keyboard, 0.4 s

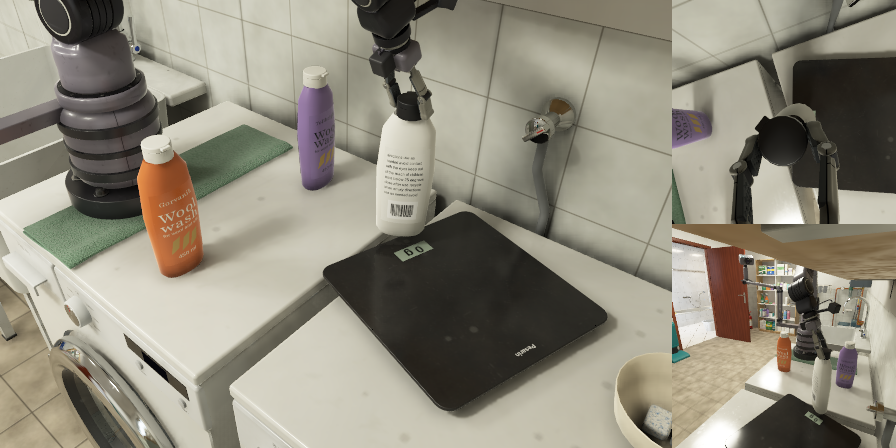R 99 351 732, 28 91 31, 72 2 -70, 40. Camera 1469, 0 61 80, 100 1 0

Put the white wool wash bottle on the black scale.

> d52 f1 s61 e16 x39
